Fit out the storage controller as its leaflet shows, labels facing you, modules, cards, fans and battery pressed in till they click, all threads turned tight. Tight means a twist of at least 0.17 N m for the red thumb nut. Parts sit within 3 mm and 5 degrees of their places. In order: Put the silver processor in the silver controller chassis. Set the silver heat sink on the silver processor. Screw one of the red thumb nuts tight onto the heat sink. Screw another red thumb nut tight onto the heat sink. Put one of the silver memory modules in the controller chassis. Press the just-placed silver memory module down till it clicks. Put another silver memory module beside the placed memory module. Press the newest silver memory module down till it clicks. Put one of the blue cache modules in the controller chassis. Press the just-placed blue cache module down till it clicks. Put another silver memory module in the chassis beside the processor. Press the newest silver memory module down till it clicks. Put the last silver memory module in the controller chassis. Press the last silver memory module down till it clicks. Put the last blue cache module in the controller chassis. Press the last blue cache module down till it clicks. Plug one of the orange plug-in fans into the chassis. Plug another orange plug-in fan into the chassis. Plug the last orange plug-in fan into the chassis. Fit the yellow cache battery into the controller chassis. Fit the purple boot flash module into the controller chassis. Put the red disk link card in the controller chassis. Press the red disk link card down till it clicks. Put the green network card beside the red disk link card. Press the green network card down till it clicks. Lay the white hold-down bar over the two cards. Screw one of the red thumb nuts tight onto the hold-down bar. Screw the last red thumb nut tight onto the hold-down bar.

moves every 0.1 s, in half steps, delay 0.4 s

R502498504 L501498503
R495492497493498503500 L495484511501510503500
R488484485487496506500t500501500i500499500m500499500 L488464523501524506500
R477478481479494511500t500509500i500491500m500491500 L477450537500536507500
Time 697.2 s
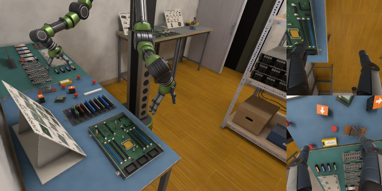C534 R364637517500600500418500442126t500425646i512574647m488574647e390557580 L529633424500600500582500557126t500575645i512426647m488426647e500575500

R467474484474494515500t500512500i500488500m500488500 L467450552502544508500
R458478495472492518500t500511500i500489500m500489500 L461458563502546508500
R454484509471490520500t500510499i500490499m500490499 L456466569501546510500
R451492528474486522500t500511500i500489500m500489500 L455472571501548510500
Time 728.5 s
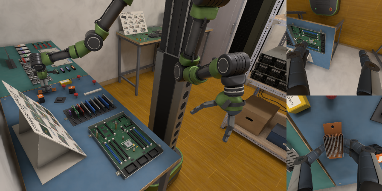C534 R343665502500600500543500409039t500472645i512528646m488528646e430582505 L565611371469595505565525428126t500575645i512426647m488426647e557597453

R620484410500458500500
R621490409500458500500
R620492410500458500500
R621494409498458499500
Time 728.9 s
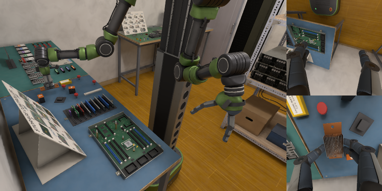C534 R354655493500600500558500418039t500472645i512528646m488528646e447591506 L565610371469595505565525428126t500575645i512426647m488426647e557597453

R622494411498458499500
R623494410498458499500
R622494411498458499500
R620494410498458499500
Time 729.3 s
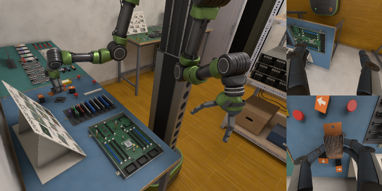C534 R374653479499600500575501434039t500472645i512528646m488528646e464596508 L565611371469595505565525428126t500575645i512426647m488426647e557597453

R620494410499458497500
R621494409498458499500
R621494409498458499500
R621494409498458499500
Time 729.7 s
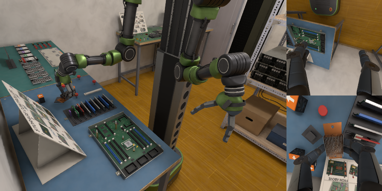C534 R394652464499600500589501454039t500472645i512528646m488528646e475598512 L565611371469595505565525428126t500575645i512426647m488426647e557597453

R621494409498458499500
R621494409498458499500
R621494409501458498500
R621494409501458498500
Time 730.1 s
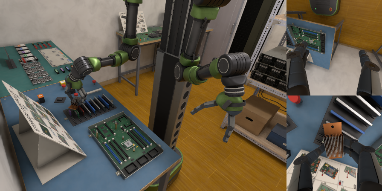C534 R413651450499600500597501476039t500472645i512528646m488528646e481599516 L565611371469595505565525428126t500575645i512426647m488426647e557597453

R621494409499458497500
R621494409498458499500
R621494409498458499500
R622494407498458499500
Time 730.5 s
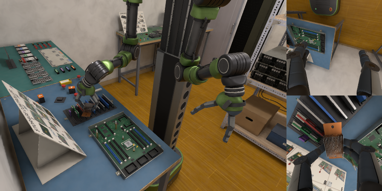C534 R433650435499600500600501499039t500472645i512528646m488528646e481599516 L565611371469595505565525428126t500575645i512426647m488426647e557597453

R621494409498458499500
R621492409499458497500
R621494409499458497500
R620502410498458499500
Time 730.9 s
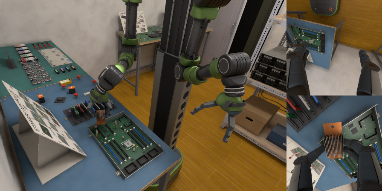C534 R452650421499600500597501522039t500472645i512528646m488528646e481598510 L565611371469595505565525428126t500575645i512426647m488426647e557597453

R613516418498460499500
R585538440498468499500
R551554464498476499500
R524546484
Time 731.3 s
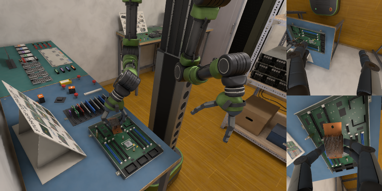C534 R472649406500600500589500545039t500472645i512528646m488528646e483597500 L565611371469595505565525428126t500575645i512426647m488426647e557597453

hold
hold
R501502503
hold
